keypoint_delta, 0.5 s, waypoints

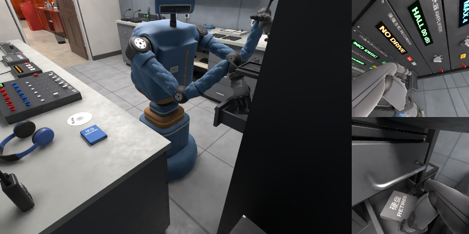R 323 436 697, 44 89 -7, -30 7 -95, 46, tips 17 4 124, 27 88 125, 6 45 63, -14 43 56. L 388 136 921, -76 -7 -65, -56 -43 70, 96, tips 17 13 122, 29 -106 124, 6 -107 125, -18 -107 121. Camera 544, 0 57 82, 100 1 0

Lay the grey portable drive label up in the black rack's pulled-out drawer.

R511542494491505480497501510t506543492i496457489m500500500r500500500 L500500500499500500499500500
